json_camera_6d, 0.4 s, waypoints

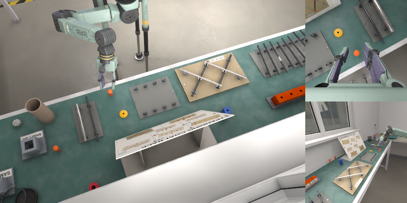R -221 -82 1100, -8 79 61, -99 -15 6, 42. Base. Camera 1094, 2 -41 -91
{"arm": {"position": [-0.221, -0.082, 1.100], "rotation": [-0.133, 0.599, -0.790, -0.988, -0.147, 0.055], "gripper": 0.042}, "base": [0.000, 0.000, 0.000]}

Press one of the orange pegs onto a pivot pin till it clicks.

{"arm": {"position": [-0.224, -0.076, 1.114], "rotation": [-0.128, 0.597, -0.792, -0.987, -0.152, 0.045], "gripper": 0.042}, "base": [0.000, 0.000, 0.000]}
